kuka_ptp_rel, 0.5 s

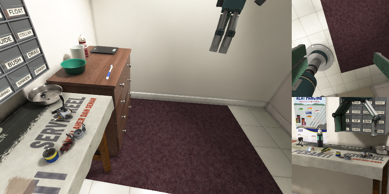R joints 37 11 126 0 90 -37, 551 -399 323, 0 0 -100, 0 -100 0, 164. Torso joints 170. Camera 608 302 495, 28 -76 -59, -92 -38 6

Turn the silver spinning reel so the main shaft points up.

PTP_REL {A1 -2.31, A2 1.59, A3 0.63, A4 0.50, A5 0.11, A6 -1.01}
GRIP(123.9)
